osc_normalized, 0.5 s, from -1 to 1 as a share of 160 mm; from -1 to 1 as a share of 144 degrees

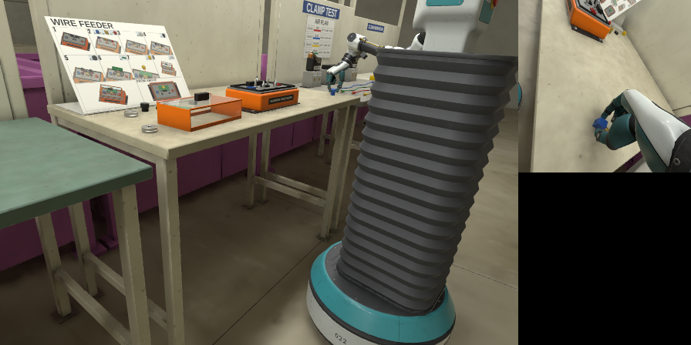R 526 -322 879, 0 0 -100, 55 84 0, 11, tips 15 28 124, 16 65 125, 6 44 74, -10 41 66, -22 39 60. Base. Camera -323 1132 1089, 62 -68 -38, -72 -69 6

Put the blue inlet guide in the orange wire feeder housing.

[0.000, 0.000, 0.000, 0.000, 0.000, 0.000, 0.99, -0.005, 0.036, 0.000, 0.001, -0.040, 0.002, 0.000, 0.000, 0.000, 0.000, 0.000, 0.000, 0.000, 0.000, 0.000, 0.000, 0.000, 0.000]
